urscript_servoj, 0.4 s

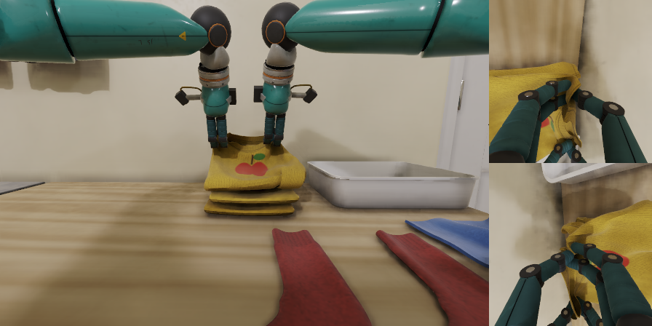R joints 112 43 -62 81 57 -83 -119, 706 -65 921, 57 0 -82, -82 1 -57, 0, tips 0 -4 143, 12 9 146, -12 -1 142. L joints 111 41 -61 80 -124 84 61, 707 60 916, 57 0 -82, 82 1 57, 0, tips 0 7 143, 12 -7 145, -12 -6 144. Torso joints 359. Base. Head 0 9. Camera 185 0 940, 99 0 -15, 0 -100 0
servoj([1.9485, 0.7509, -1.0866, 1.4081, 0.9973, -1.4522, -2.0691]) # right
rq_move(255) # right
set_thumb([0.000, -0.004, 0.143]) # right
set_index([0.012, 0.009, 0.146]) # right
set_middle([-0.012, -0.001, 0.142]) # right
servoj([1.9339, 0.7229, -1.0650, 1.3893, -2.1698, 1.4676, 1.0616]) # left
rq_move(255) # left
set_thumb([0.000, 0.007, 0.143]) # left
set_index([0.012, -0.007, 0.145]) # left
set_middle([-0.012, -0.006, 0.144]) # left
set_torso([0.359])
set_base([0.000, 0.000, 0.0000])
set_head([0.0000, 0.1495])

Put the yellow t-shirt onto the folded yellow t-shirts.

servoj([1.9359, 0.7082, -1.0965, 1.3008, 0.9976, -1.4042, -2.1253]) # right
set_thumb([0.000, 0.010, 0.135]) # right
set_index([0.012, -0.008, 0.138]) # right
set_middle([-0.012, -0.006, 0.140]) # right
servoj([1.9227, 0.6826, -1.0761, 1.2859, -2.1692, 1.4195, 1.0103]) # left
set_thumb([0.000, -0.008, 0.135]) # left
set_index([0.012, 0.005, 0.139]) # left
set_middle([-0.012, 0.003, 0.139]) # left
set_base([0.000, 0.000, -0.0001])
set_head([0.0001, 0.1519])
